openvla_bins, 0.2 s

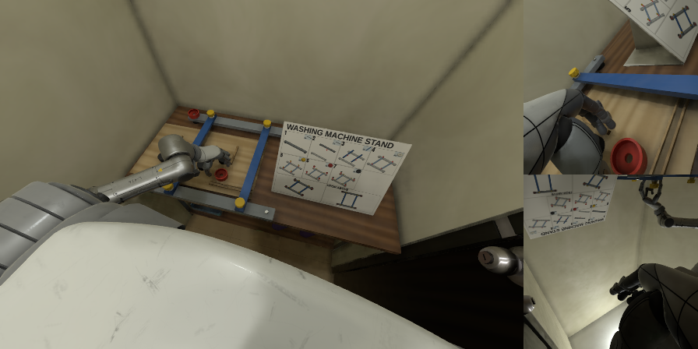R 281 406 368, 49 -67 -55, -60 -72 35, 104, tips 9 -10 133, 25 112 135, 7 113 135, -11 113 131. L -182 -24 776, -1 52 86, -73 58 -36, 68, tips 12 -9 134, 26 -92 136, 7 -93 136, -11 -43 71. Base. Camera 718, 0 -53 -85

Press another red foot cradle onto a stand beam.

128 128 128 128 128 128 255 128 128 128 128 128 128 128 128 128 128 128 128 128 129 132 128 128 128 165 128 128 128 128 128 128 128 128 128 128 128 128 128 128 128
